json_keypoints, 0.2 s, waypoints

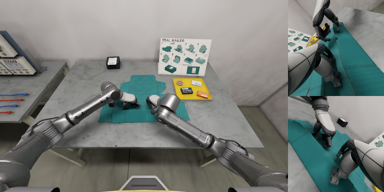R 556 -41 47, 3 12 -99, 90 43 8, 30, tips 14 18 121, 16 81 124, 6 47 80, -11 44 72. L 588 86 6, 1 -2 -100, -18 98 -2, 26, tips 15 -21 122, 16 -81 124, 6 -47 80, -11 -44 71. Base. Head 0 49. Camera 125 0 671, 66 0 -75, 0 -100 0
{"right": {"points": [552.0, -55.0, 166.2, 533.6, -51.8, 45.1, 578.5, -30.3, 49.1], "thumb": [14.5, 17.9, 120.6], "index": [16.4, 80.9, 124.0], "middle": [6.3, 47.2, 80.0], "ring": [-10.8, 43.6, 71.5]}, "left": {"points": [586.5, 88.4, 126.3, 584.1, 108.8, 5.8, 592.4, 63.0, 6.9], "thumb": [14.9, -21.1, 121.6], "index": [16.5, -80.8, 123.6], "middle": [6.5, -46.8, 80.2], "ring": [-10.6, -43.7, 71.2]}, "base": [0.0, 0.0, 0.000], "head": [0.000, 0.856]}

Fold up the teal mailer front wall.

{"right": {"points": [554.2, -56.0, 155.8, 543.2, -48.8, 35.3, 574.0, -34.1, 38.3], "thumb": [15.5, 24.9, 122.6], "index": [16.1, 81.0, 124.0], "middle": [6.3, 46.5, 80.1], "ring": [-10.8, 43.8, 71.5]}, "left": {"points": [584.7, 87.4, 107.5, 580.3, 112.4, -12.5, 589.0, 62.3, -12.5], "thumb": [14.8, -20.9, 122.9], "index": [15.5, -88.2, 128.2], "middle": [6.5, -46.8, 79.5], "ring": [-10.6, -43.6, 70.6]}, "base": [0.1, 0.0, 0.000], "head": [0.002, 0.856]}
